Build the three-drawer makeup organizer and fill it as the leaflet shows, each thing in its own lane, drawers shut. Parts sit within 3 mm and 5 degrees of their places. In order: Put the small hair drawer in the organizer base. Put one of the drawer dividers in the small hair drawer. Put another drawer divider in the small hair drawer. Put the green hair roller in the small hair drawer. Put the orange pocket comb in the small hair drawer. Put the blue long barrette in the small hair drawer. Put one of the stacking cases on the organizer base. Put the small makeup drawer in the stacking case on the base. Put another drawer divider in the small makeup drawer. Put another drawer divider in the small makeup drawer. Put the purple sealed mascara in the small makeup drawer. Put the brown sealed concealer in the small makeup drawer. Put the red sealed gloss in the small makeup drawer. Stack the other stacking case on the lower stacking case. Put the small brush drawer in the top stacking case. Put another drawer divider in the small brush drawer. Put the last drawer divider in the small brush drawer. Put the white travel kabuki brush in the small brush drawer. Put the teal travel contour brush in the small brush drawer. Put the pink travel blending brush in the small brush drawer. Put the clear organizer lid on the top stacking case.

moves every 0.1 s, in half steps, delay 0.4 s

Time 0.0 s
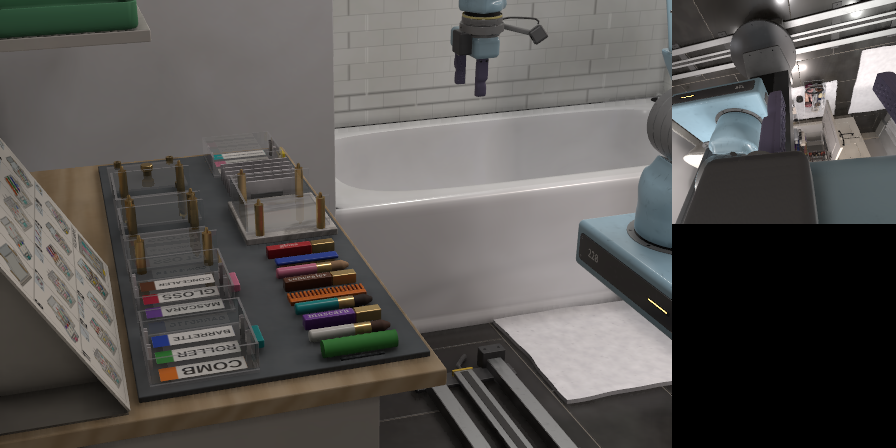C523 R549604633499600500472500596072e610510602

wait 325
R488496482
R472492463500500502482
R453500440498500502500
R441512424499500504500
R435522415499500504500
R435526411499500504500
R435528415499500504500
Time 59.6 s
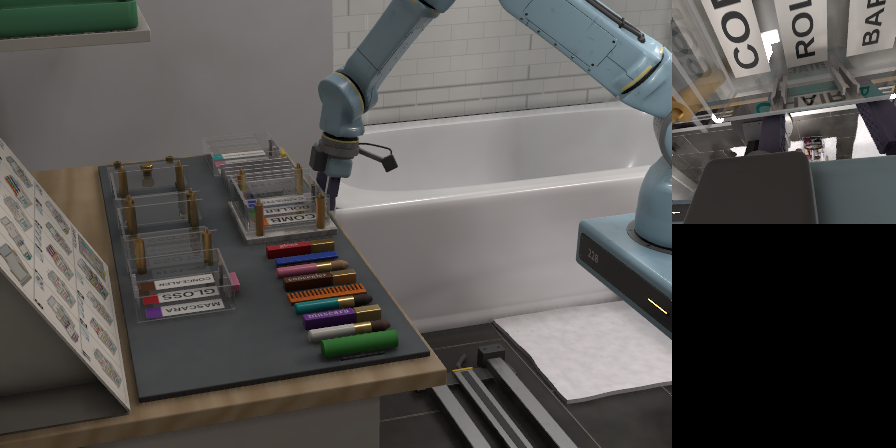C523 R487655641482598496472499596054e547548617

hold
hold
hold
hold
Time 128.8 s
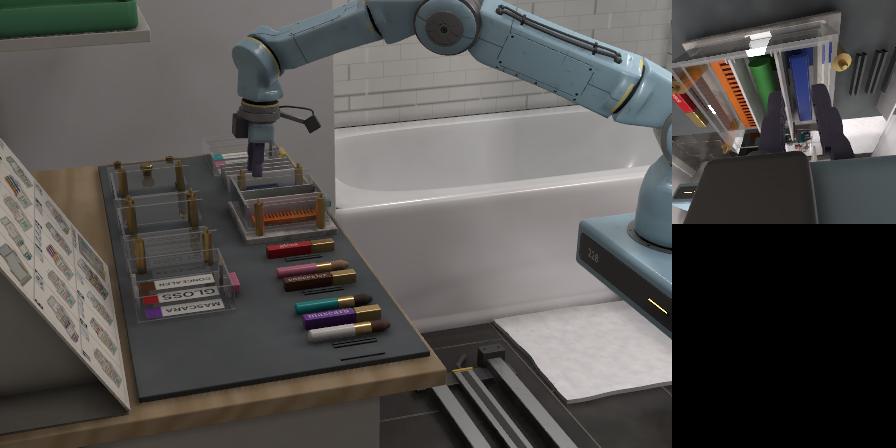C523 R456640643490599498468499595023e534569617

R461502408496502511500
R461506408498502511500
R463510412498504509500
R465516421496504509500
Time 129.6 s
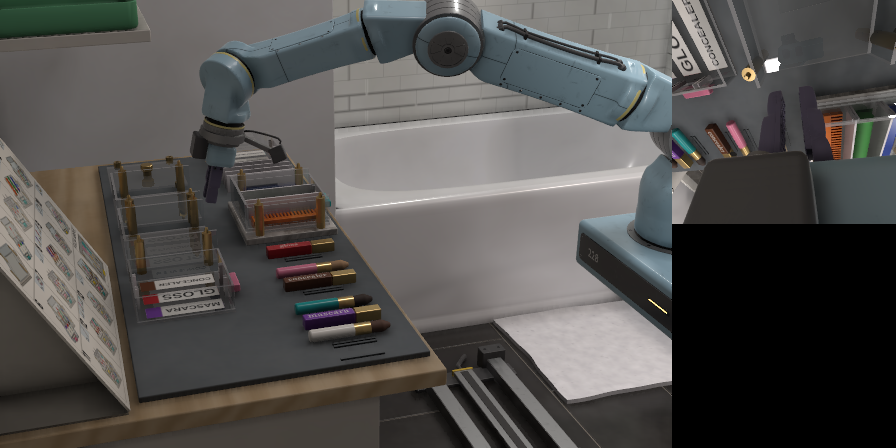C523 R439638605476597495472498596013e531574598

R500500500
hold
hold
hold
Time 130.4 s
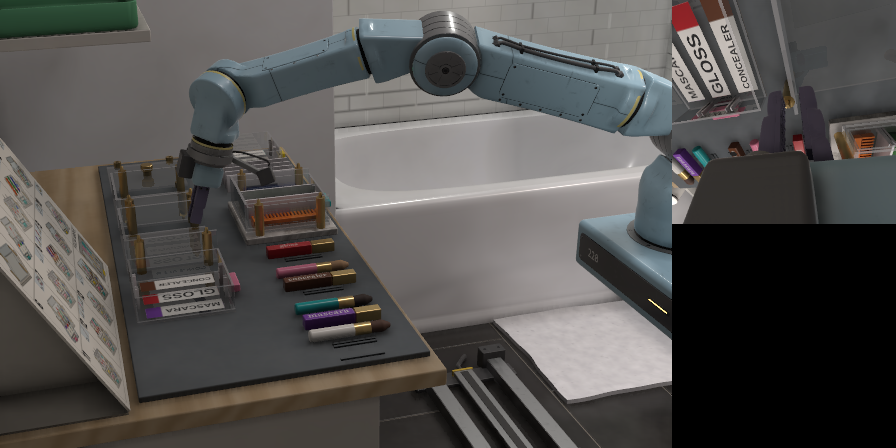C523 R436642596473596494473498596013e529579594

hold
hold
hold
hold
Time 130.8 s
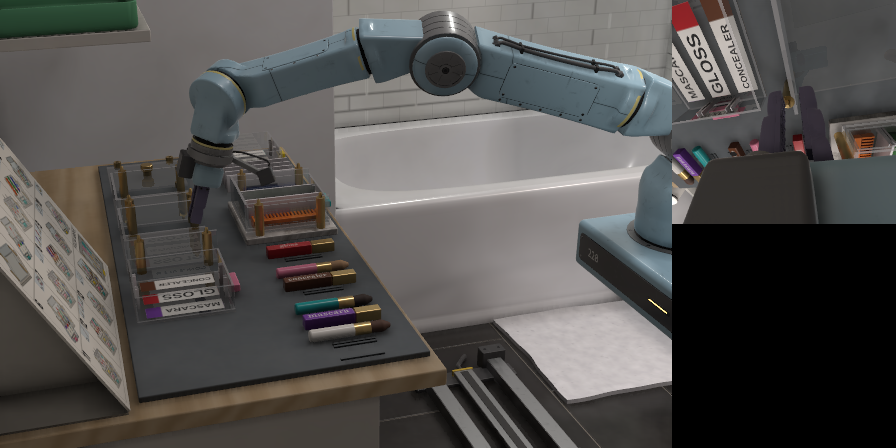C523 R436642596473596494473498596013e529579594

hold
hold
hold
hold
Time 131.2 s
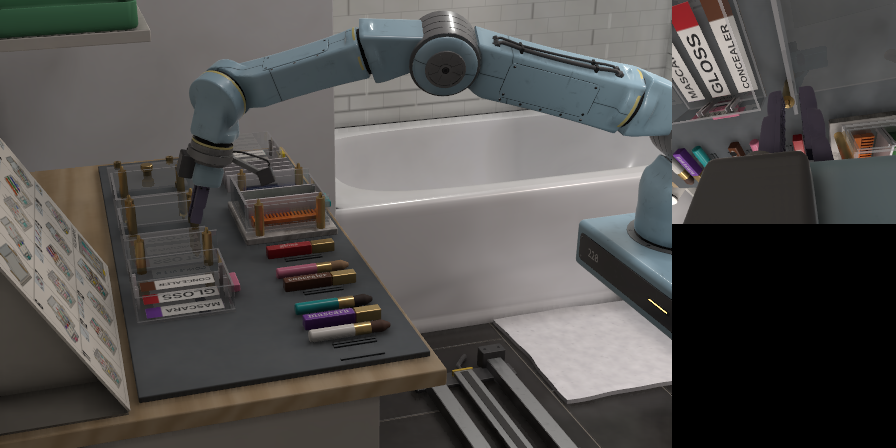C523 R436642596473596494473498596013e529579594

hold
hold
hold
R493514497
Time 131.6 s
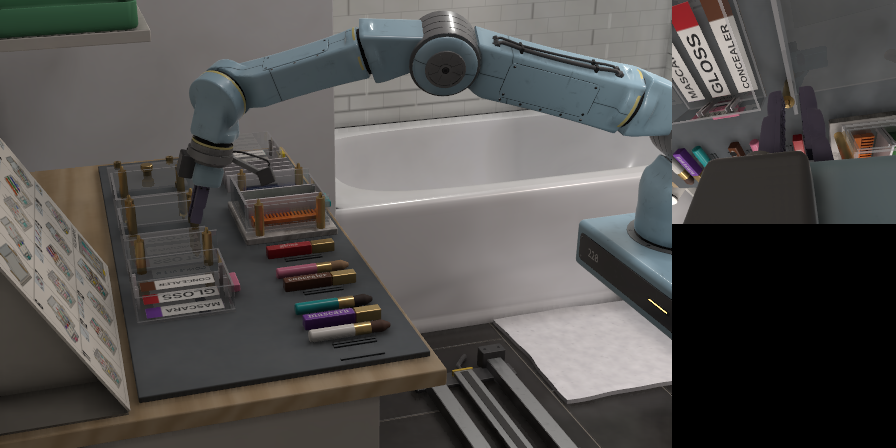C523 R436642596473596494473498596013e529579594

R489528494
R489540496
R492538500
R495530503
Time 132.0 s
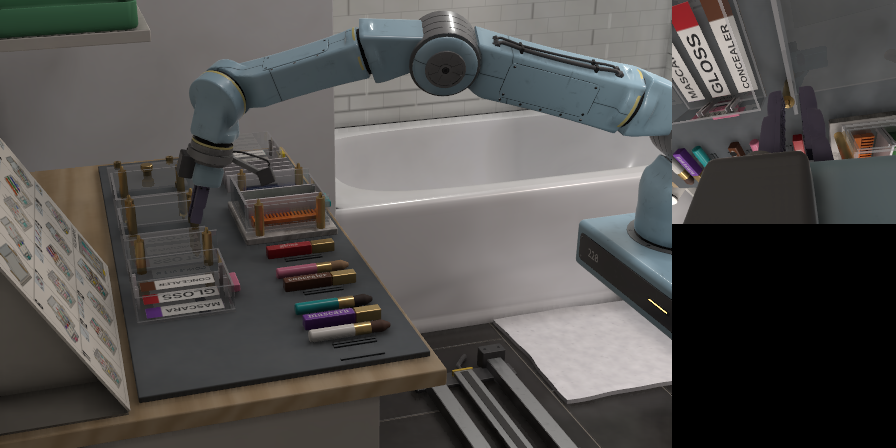C523 R436642596473596494473498596013e529579594

R497520507
hold
R500502502
hold
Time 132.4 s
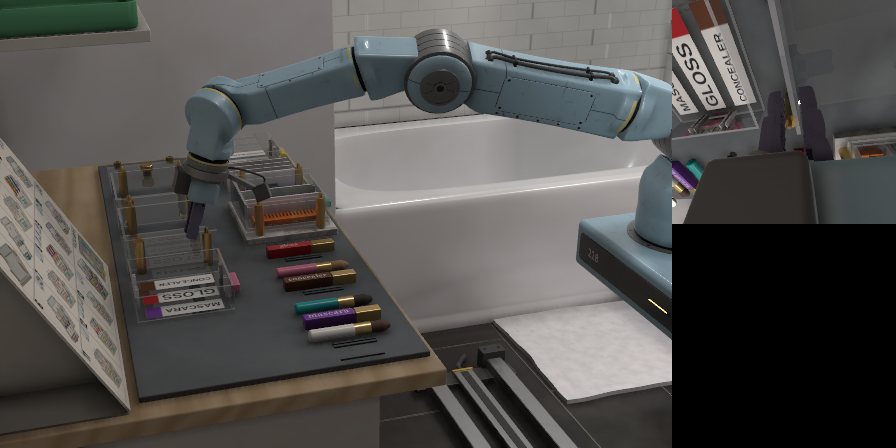C523 R433649595473596494473498596013e527586595

R500500500500500502487
hold
hold
hold
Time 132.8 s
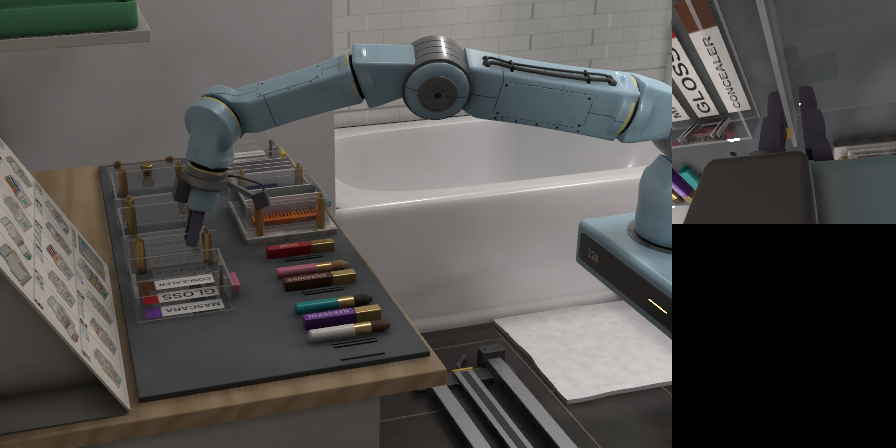C523 R433651596473596494473498596013e527588595

hold
hold
hold
hold
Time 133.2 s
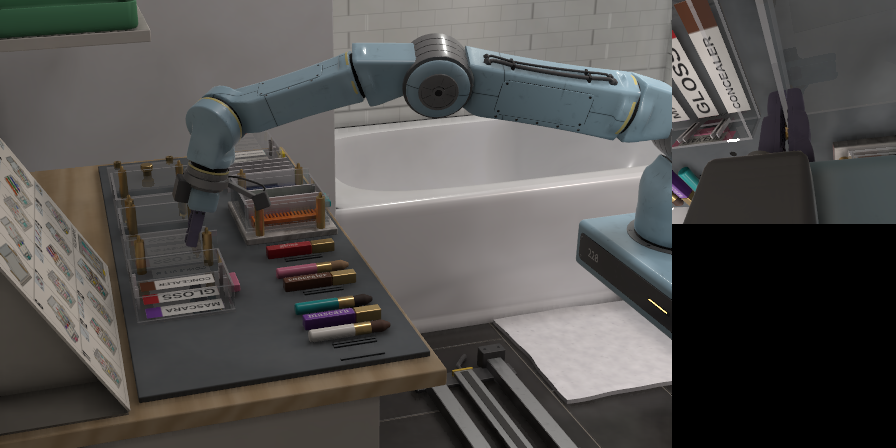C523 R433651596472596494473498596003e527587595

hold
hold
hold
hold
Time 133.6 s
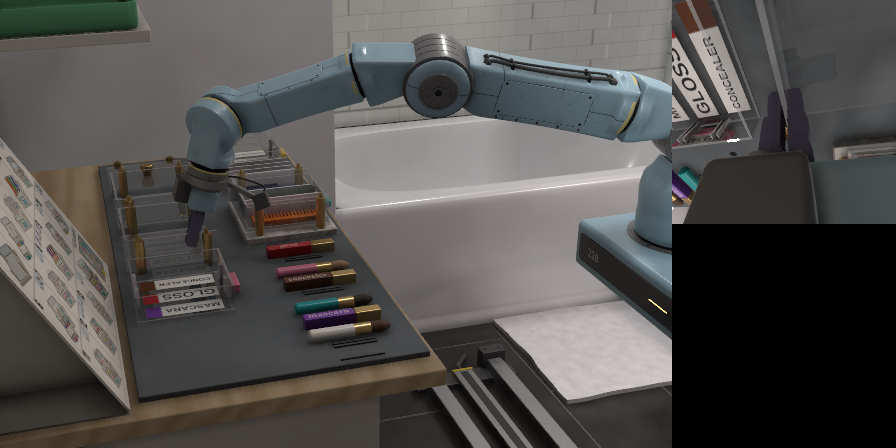C523 R433651596472596494473498596003e527587595

hold
hold
R500478500
R502454502
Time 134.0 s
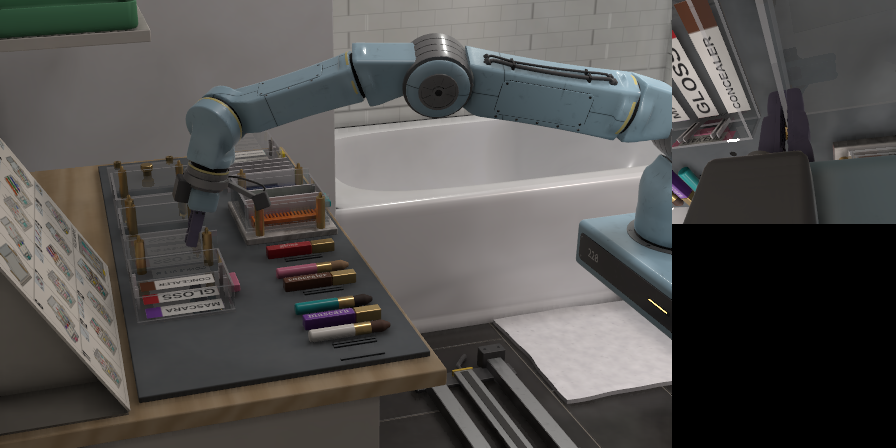C523 R433651596472596494473498596003e527587595

R517428511e515442493
R533416522e527410494
R552422532e541390500
R566442542
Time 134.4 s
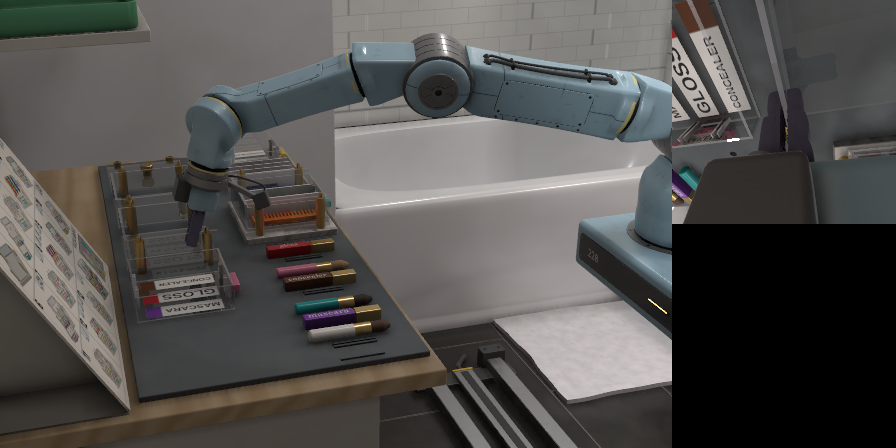C523 R433650596472596494473498596003e527587595

R578462549
R585470554
R587482557
R590490559
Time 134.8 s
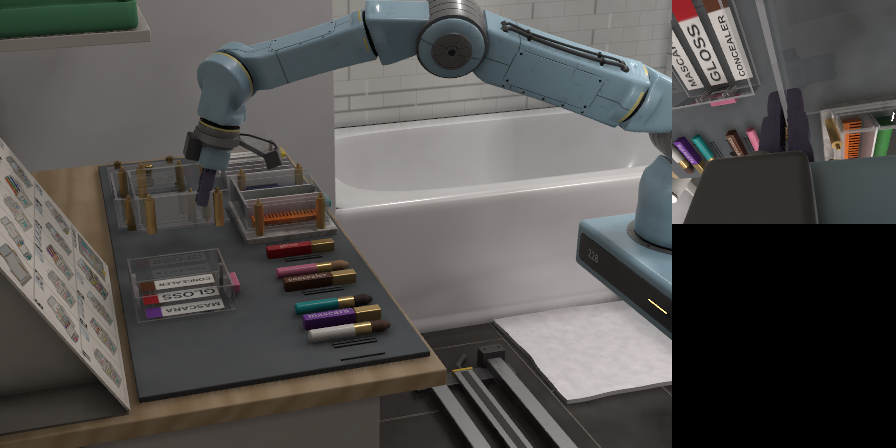C523 R440634601472596494473498596003e533569595

R587500557
R582508552
R564516542
R540518526
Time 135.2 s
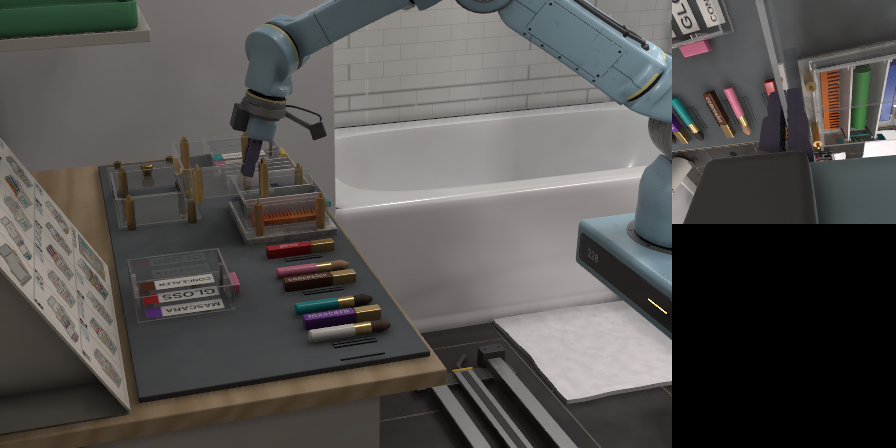C523 R458628613472596493473499596003e545548599

R519516510
R507504503
hold
hold
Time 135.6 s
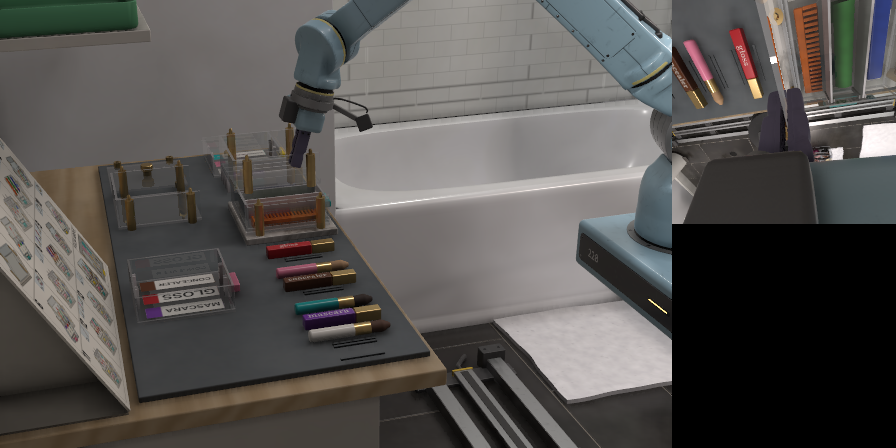C523 R475629624472596493473499596003e554538606

hold
hold
R500500500502500502500
hold
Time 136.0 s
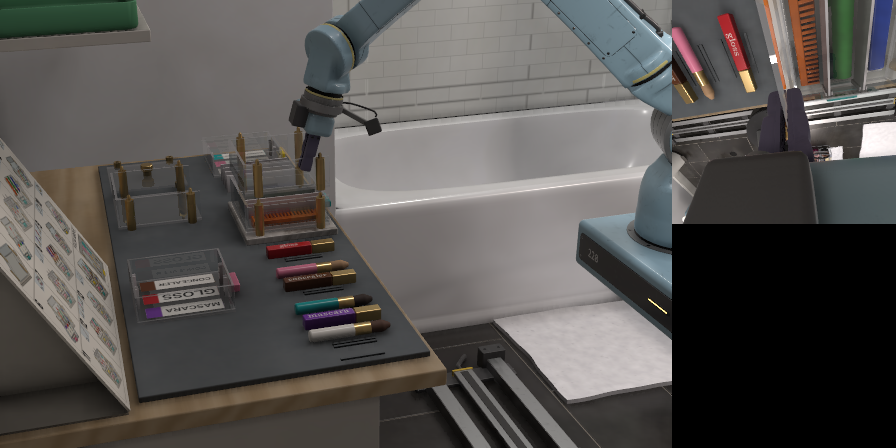C523 R478632625472596493473499596003e555537607

hold
hold
hold
hold
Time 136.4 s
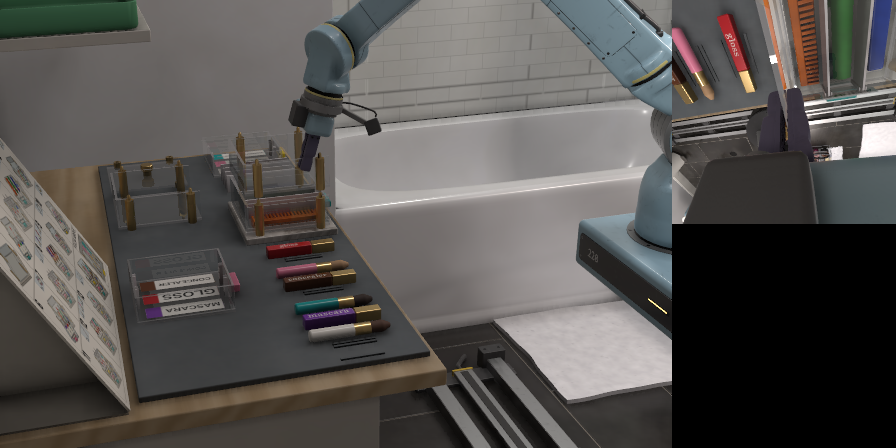C523 R477632625472596494473498596003e555537607

hold
hold
hold
hold
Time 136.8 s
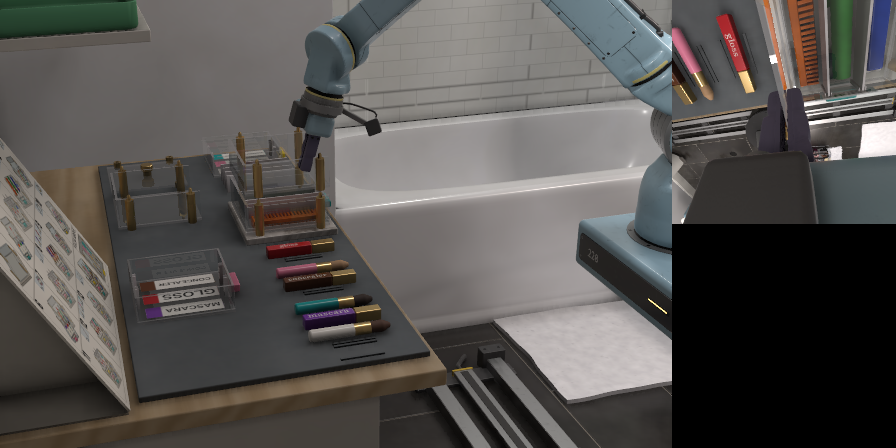C523 R477632625472596494473498596003e555537607

hold
hold
hold
hold
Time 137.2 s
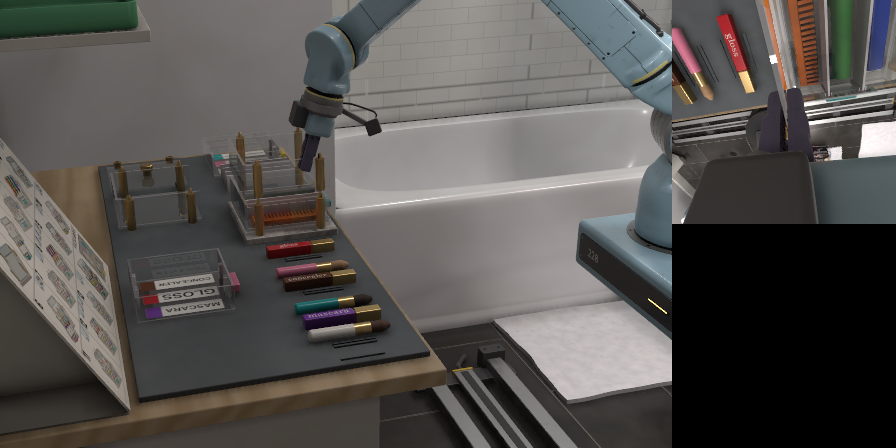C523 R477632625472596494473498596003e555537607

hold
hold
R498502502
R498508502
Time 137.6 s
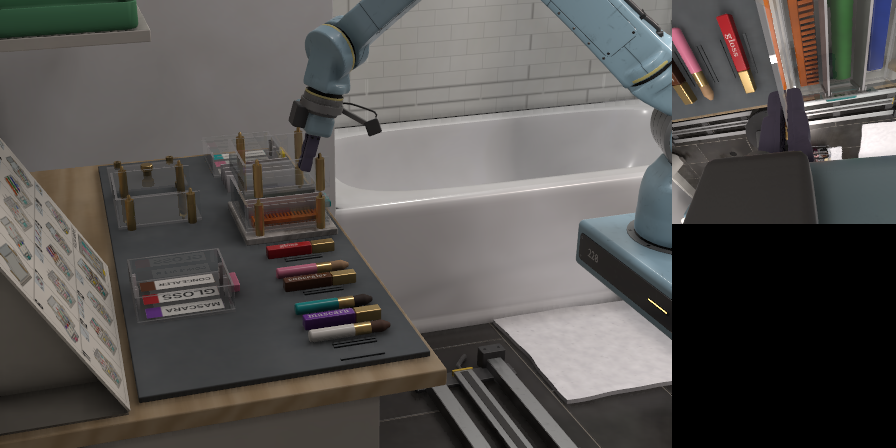C523 R477632625472596494473498596003e555537607

R498510502500500502500
R500510500
R500510500
R500510500
